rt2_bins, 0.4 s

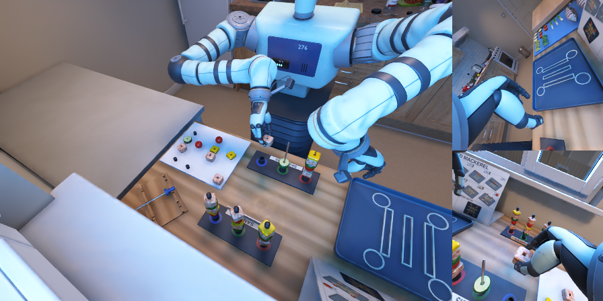R 452 58 168, 10 41 -90, 99 -8 8, 14, tips 13 20 104, 13 56 105, 6 37 53. L 497 295 201, -4 -2 -100, 54 -84 0, 27, tips 13 -12 105, 12 -66 105, 5 -36 62. Base. Camera 857 199 634, -52 -38 -77, -51 86 -8

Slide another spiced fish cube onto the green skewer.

0 106 167 137 128 142 142 255 128 128 128 128 128 128 128 128 128 128 129 128 128 128 128 169 128 128 128 128 128 128 128 128 128 128 128 128
